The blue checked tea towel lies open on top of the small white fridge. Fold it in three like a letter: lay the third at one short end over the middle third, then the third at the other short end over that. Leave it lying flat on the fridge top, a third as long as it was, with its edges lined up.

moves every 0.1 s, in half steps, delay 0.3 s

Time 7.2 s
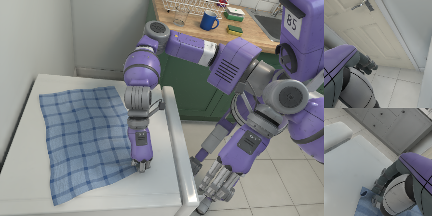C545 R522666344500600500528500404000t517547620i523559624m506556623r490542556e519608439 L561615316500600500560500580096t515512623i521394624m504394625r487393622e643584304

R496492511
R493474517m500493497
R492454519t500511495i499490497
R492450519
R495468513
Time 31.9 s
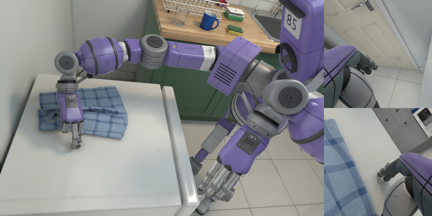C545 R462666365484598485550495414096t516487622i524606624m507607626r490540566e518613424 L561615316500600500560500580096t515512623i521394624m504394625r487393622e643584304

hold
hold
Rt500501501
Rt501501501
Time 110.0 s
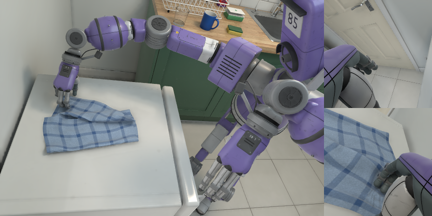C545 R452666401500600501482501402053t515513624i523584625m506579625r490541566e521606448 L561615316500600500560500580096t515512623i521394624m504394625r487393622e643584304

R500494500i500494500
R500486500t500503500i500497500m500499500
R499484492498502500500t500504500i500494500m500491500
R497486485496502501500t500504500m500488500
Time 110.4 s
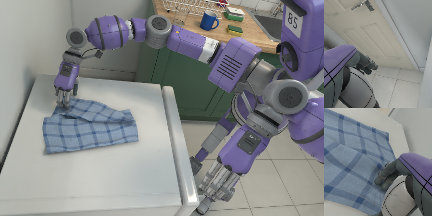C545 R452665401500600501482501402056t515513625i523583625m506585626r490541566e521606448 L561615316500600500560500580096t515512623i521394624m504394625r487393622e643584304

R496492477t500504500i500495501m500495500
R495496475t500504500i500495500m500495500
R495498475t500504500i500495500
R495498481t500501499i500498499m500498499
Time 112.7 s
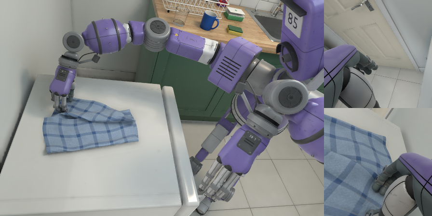C545 R450666394500600500481500402035t515522624i523572626m506572625r490540566e520607443 L561615316500600500560500580096t515512623i521394624m504394625r487393622e643584304

R499504496t502519494i499490498r500500497
R499502496m500494499r500500497
R499500496i500495499m500496500
R499500496t500505499i500495499m499495500r500500497
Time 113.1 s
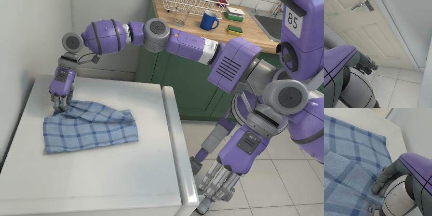C545 R450666393500600500481500402012t516537621i523563624m506564623r490540563e520607442 L561615316500600500560500580096t515512623i521394624m504394625r487393622e643584304

Rt500504499
Rt500502501i499497500m500498500r500501497
Rt499499501i500498500m500499500
Rt499496502i500500501m500501501r500501498
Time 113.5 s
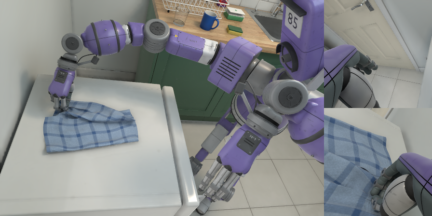C545 R450666392500600500481500402000t517545619i523558623m506558623r490541560e519607441 L561615316500600500560500580096t515512623i521394624m504394625r487393622e643584304

Rt499495502m500501501r500501499
Rt499494502i500502501m500502501r500501500
Rt500495502r500500502
Rm500501501r500499503
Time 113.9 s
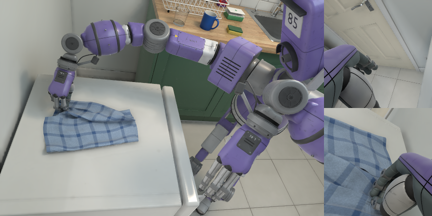C545 R450666392500600500481500402000t516543621i523557624m506558623r490542557e519607441 L561615316500600500560500580096t515512623i521394624m504394625r487393622e643584304

Rt500497501m500501501r500499503
Rt500499500r500499503
Rt500504499i500499500m500498499r500500501
R500504500t501507498i500497499m500496499r500501499
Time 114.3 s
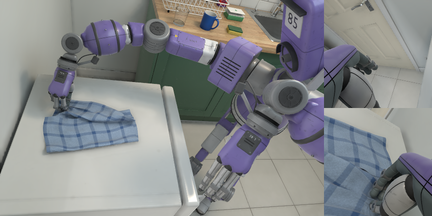C545 R450666392500600499481499402005t515538623i523557624m506559624r490541559e519607441 L561615316500600500560500580096t515512623i521394624m504394625r487393622e643584304

Rt501514495i499494498m500493497r500501498
Rt502515494i499493498m500493497r500501497
R500502500i499493498m500494497
Rt502514494i499492497r500501498
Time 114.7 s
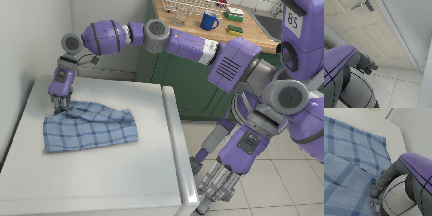C545 R450666392500600499481499402000t516542622i523556624m506556623r490542560e519607441 L561615316500600500560500580096t515512623i521394624m504394625r487393622e643584304

R500504498t501513494m500496498r500501498
Ri498491497m500496499
hold
hold
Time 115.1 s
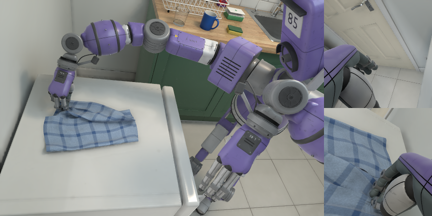C545 R450666392500600499481499402000t516545621i523556624m506553622r490543557e519607441 L561615316500600500560500580096t515512623i521394624m504394625r487393622e643584304

Rt502510496m499496498
Ri499492497
hold
hold
Rm500495498
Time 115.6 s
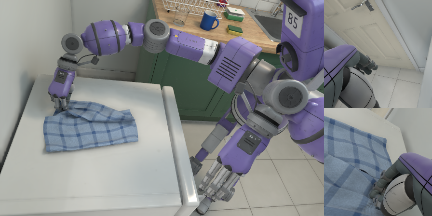C545 R450666392500600499481499402000t515549619i523554624m506552622r490543556e519607441 L561615316500600500560500580096t515512623i521394624m504394625r487393622e643584304

R500502500t502507497m500496498
R500498500t501500501i499496499m500499500r500498504
R500494500t500488504i500504501m501506502r500499506
R500490500t499484505i500506501m501509503r500498508
R500486500t499484503i500506500m501509502r500498507
R500480500t500489501i500506500m501507501
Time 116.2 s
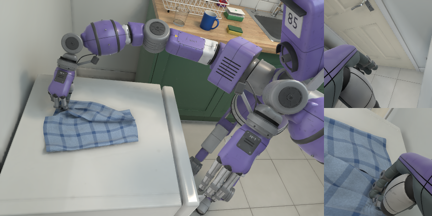C545 R450666392500600500481500402000t516549620i523555625m505552623r490542558e519607440 L561615316500600500560500580096t515512623i521394624m504394625r487393622e643584304

R500478500500502500500t500495500m500503500
R500486500500510500500t500492500i500507500m500507500
R500492500500518500500t500489500i500510500m500510500
R500494500500528500500t500491500
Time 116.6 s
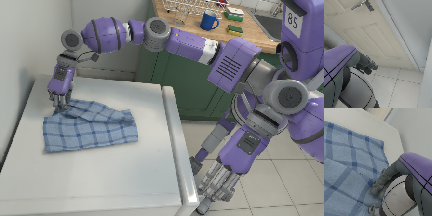C545 R450662392500600500480500402017t515531624i523563625m506563625r490540566e520605441 L561615316500600500560500580096t515512623i521394624m504394625r487393622e643584304

R500494500500534500500
R500494502500536500500
R500492502500538500500
R500492502500536500500
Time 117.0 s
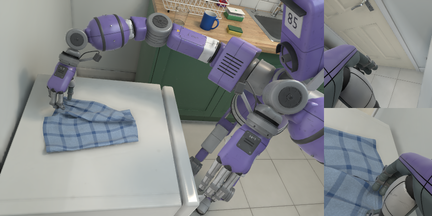C545 R450661392500600500466500406035t515522624i523572625m506572625r490540566e521603446 L561615316500600500560500580096t515512623i521394624m504394625r487393622e643584304

R500494502500536500500
R499494504500536500500
R502494502500538500500
R501494504500538500500
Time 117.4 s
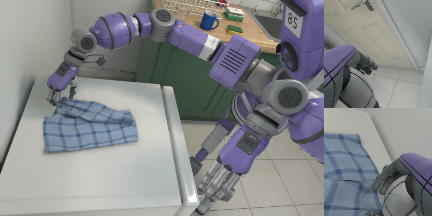C545 R450659393500600500440500420037t515521624i523573625m506573625r490540566e523601454 L561615316500600500560500580096t515512623i521394624m504394625r487393622e643584304

R499496506500536498500
R499496506500536498500
R499498506500538500500
R501498508500538500500
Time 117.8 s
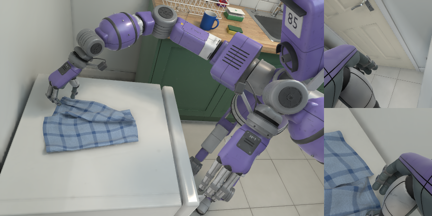C545 R450658394500600500421500439037t515521624i523573625m506573625r490540566e524599457 L561615316500600500560500580096t515512623i521394624m504394625r487393622e643584304

R501500508500536500500
R499500506500536500500
R499502506500536500500
R499500504500530500500
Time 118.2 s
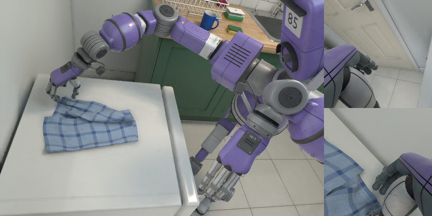C545 R450657395500600500409500459037t515521624i523573625m506573625r490540566e525598457 L561615316500600500560500580096t515512623i521394624m504394625r487393622e643584304

R501500504500524498500
R501502504500518498500
R500502502500512500500
hold
